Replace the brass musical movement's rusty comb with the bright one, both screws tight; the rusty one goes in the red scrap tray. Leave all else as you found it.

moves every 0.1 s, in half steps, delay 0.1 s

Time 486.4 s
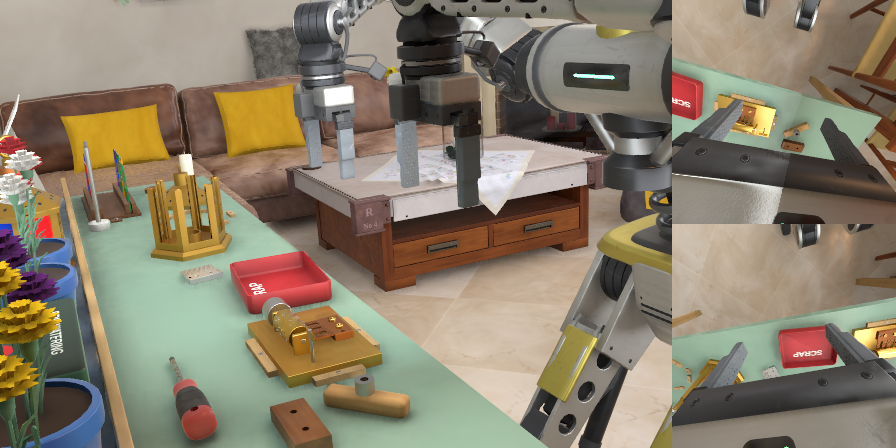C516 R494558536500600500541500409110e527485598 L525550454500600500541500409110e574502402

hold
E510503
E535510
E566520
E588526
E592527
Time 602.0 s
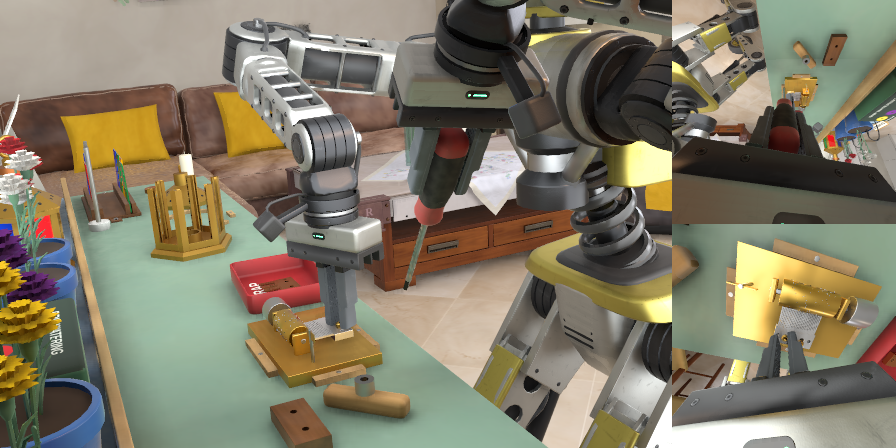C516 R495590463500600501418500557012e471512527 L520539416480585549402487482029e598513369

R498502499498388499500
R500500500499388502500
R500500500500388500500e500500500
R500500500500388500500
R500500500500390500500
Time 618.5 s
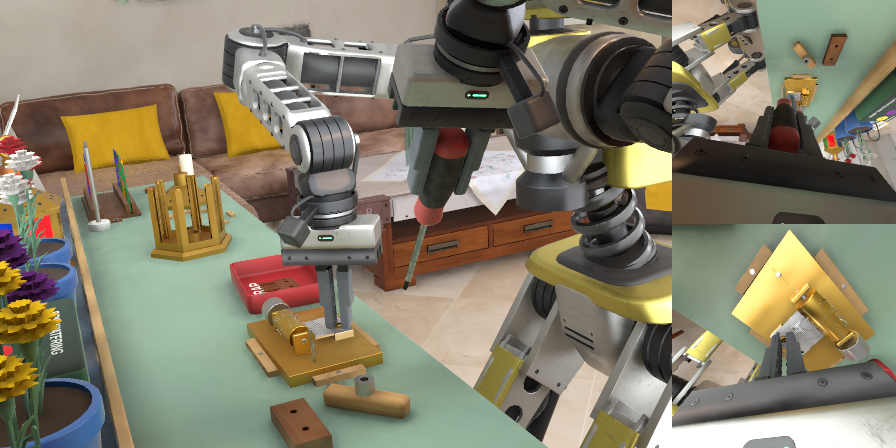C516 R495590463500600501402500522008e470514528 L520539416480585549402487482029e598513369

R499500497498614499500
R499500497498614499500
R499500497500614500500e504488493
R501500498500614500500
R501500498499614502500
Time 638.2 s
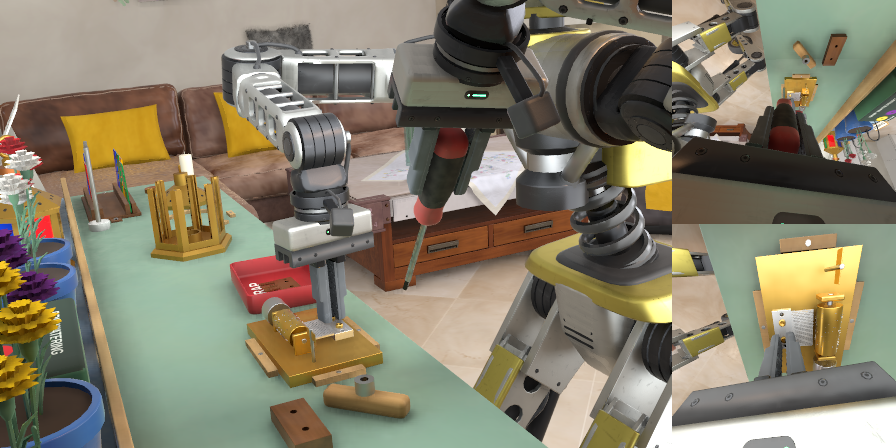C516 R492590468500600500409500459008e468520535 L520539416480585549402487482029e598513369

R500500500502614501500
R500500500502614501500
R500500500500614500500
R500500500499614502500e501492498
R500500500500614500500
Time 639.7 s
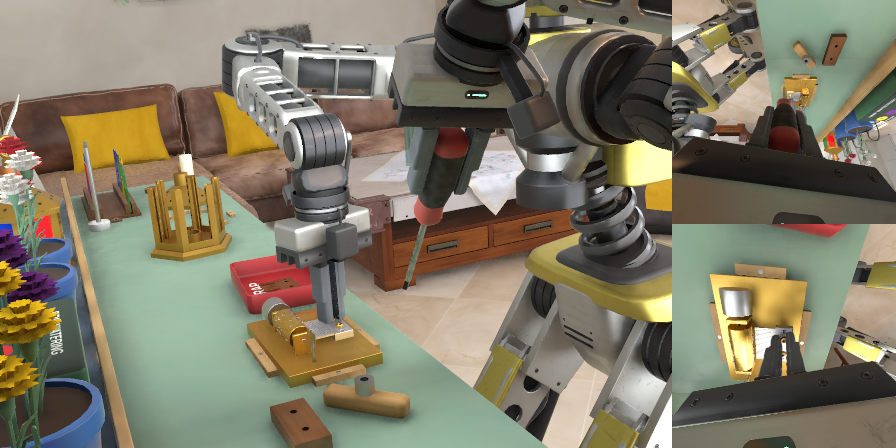C516 R492590469500600500577500564008e469517534 L520539416480585549402487482029e598513369

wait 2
R500500500500480500505
R500500500500456500500
R500500500500428500500
R500500500500404500500e501498498
R500500500500392500500
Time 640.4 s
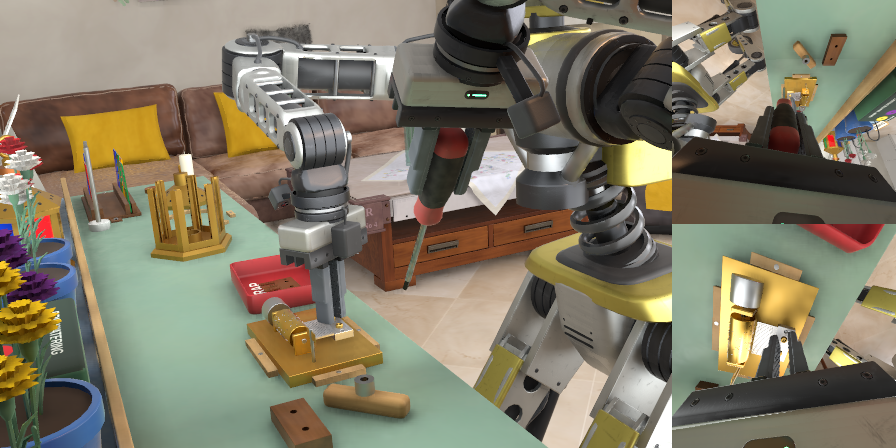C516 R492590469500600500554500584013e468518535 L520539416480585549402487482029e598513369

R500500500500390500500
R500500500500390500500
R500500500500388500500
R500500500500388500500
R500500500500390500500
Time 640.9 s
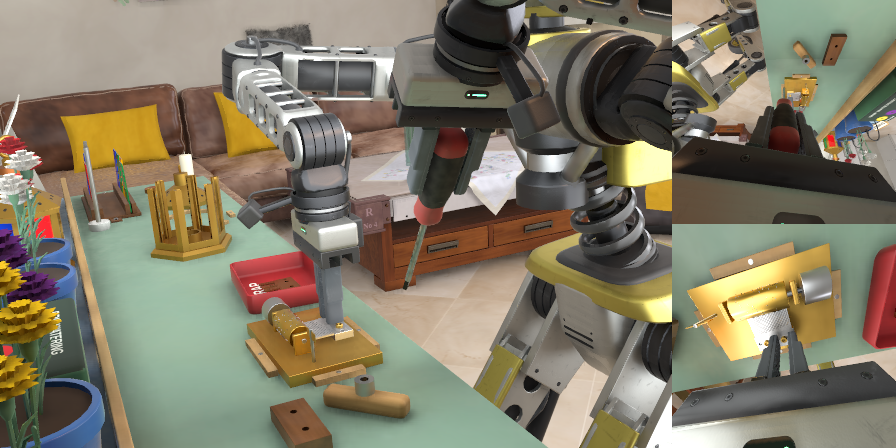C516 R492590469500600500456500590013e468518535 L520539416480585549402487482029e598513369

R500500500500390500500e500498500
R500500500500390500500
R500500500500390500500
R500500500500388500500
R500500500500388500500
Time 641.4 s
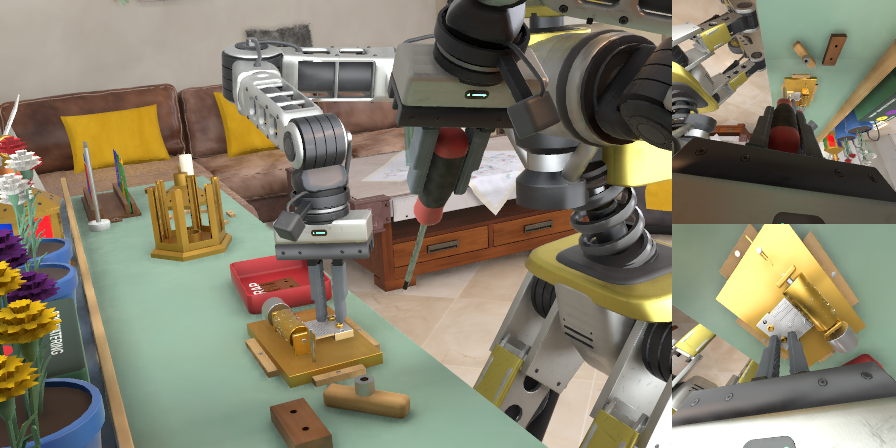C516 R492590469500600500402500518013e468519535 L520539416480585549402487482029e598513369

R500500500500390500500
R500500500500390500500e501498498
R500500500500388500500
R500500500500388500500
R500500500501390498500
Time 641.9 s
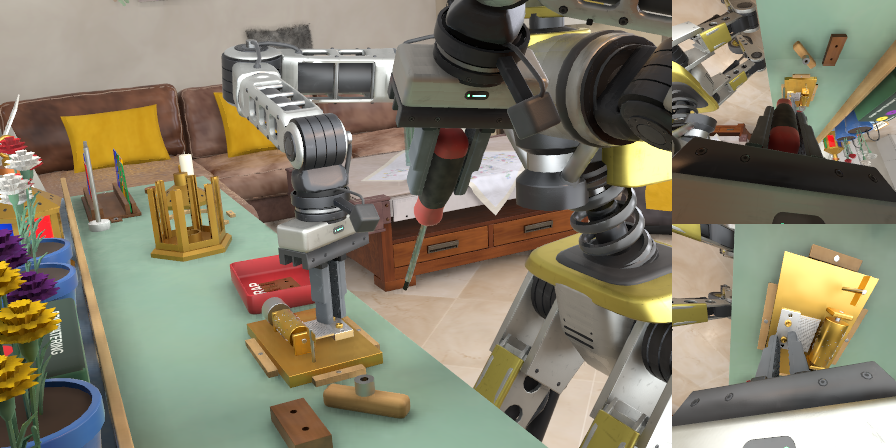C516 R492590469500600500434500424013e468520535 L520539416480585550402487482029e598513369

R500500500501390498500
R500500500500390500500e500498500
R500500500500390500500
R500500500500388500500
R500500500500388500500
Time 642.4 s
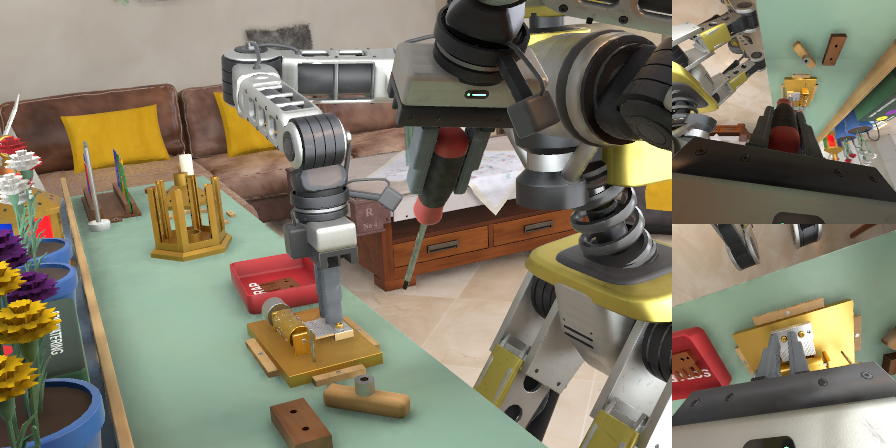C516 R492590469500600500541500409013e468520535 L520538416480585549402487482029e598513369

R500500500500390500500
R500500500500390500500
R500500500500394500500e501494498
R500500500500416500500
R500500500500446500494
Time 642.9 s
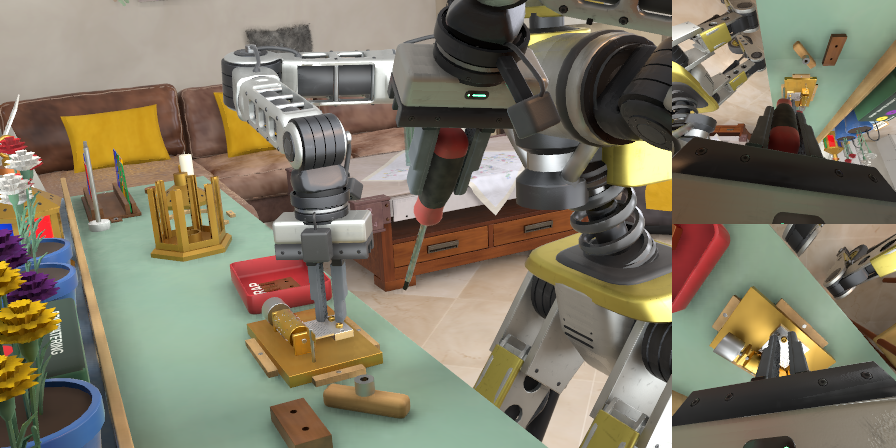C516 R492590469500600500599500488013e468521535 L520539416480585550402487482029e598513369

R500500500500490500500
R500500500500532500500
R500500500500572500500
R500500500500600500500
R500500500500612500500
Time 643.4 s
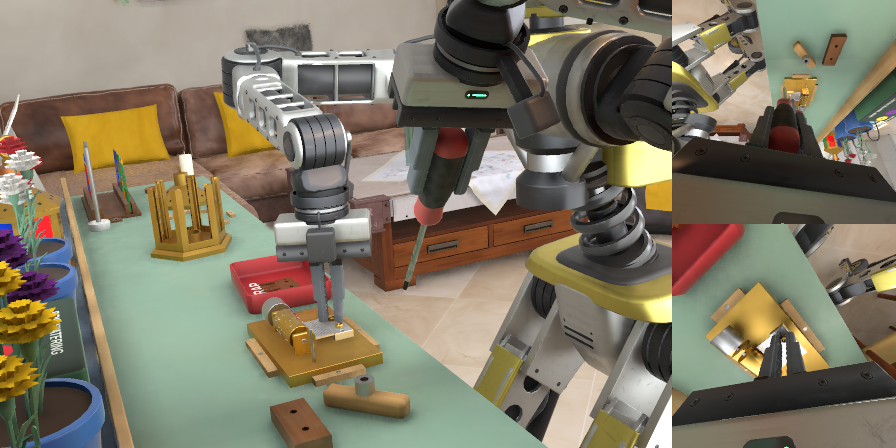C516 R492590469500600500599500484008e468521535 L520539416480585549402487482029e598513369

R500500500500614500500
R500500500500614500500e501494498
R500500500500616500500
R500500500500616500500
R500500500500614500500
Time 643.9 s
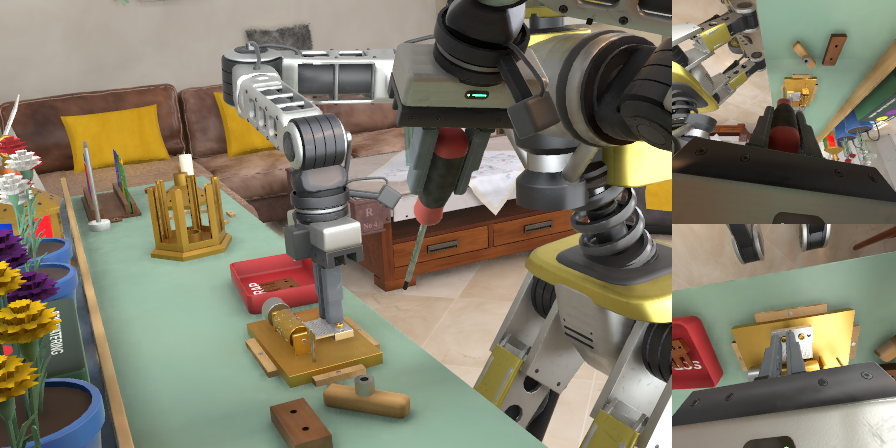C516 R492590469500600500534500406008e468520535 L520539416480585549402487482029e598513369

R500500500500614500500
R500500500500614500500e501496498
R500500500500614500500
R500500500500614500500
R500500500500614500500
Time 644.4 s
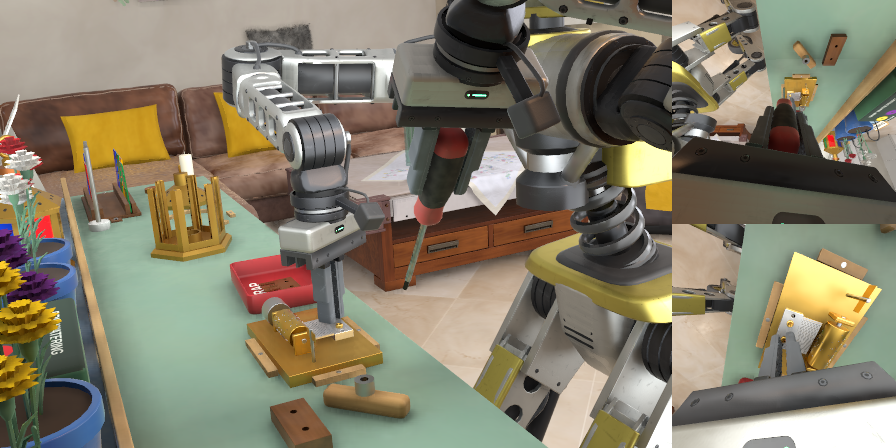C516 R492590469500600500434500425008e468520535 L520539416480585549402487482029e598513369

R500500500500614500500e502492496
R500500500500614500500
R500500500499614502500
R500500500500614500500
R500500500500614500500
